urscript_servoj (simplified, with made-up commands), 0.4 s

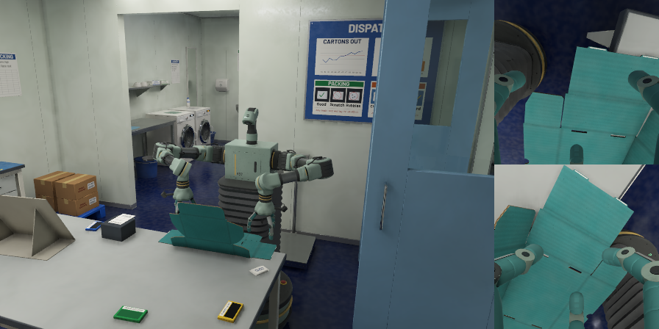R joints 103 31 -103 89 -110 101 22, 545 -165 915, 0 0 -100, -100 -4 0, 70, tips 0 -50 147, 35 20 147, -34 19 147. L joints 104 44 -108 109 -111 94 76, 475 218 873, 0 0 -100, 75 66 0, 124, tips 0 70 147, 60 -35 147, -60 -35 147. Torso joints 281. Base. Camera 1994 648 1619, -91 -31 -26, -33 94 1
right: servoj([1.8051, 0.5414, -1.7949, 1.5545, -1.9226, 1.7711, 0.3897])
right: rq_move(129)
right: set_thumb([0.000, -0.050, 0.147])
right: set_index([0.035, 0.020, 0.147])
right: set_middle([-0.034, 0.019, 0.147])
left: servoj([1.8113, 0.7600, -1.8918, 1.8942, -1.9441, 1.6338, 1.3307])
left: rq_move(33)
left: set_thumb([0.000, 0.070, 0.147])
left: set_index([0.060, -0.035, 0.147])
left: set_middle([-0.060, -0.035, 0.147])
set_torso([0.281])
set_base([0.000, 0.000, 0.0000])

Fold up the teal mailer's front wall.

right: servoj([1.8044, 0.5415, -1.7945, 1.5542, -1.9221, 1.7706, 0.3885])
right: rq_move(185)
right: set_thumb([0.000, -0.032, 0.147])
right: set_index([0.022, 0.013, 0.147])
right: set_middle([-0.022, 0.013, 0.147])
left: rq_move(21)
left: set_thumb([0.000, 0.075, 0.146])
left: set_index([0.065, -0.038, 0.146])
left: set_middle([-0.065, -0.038, 0.146])
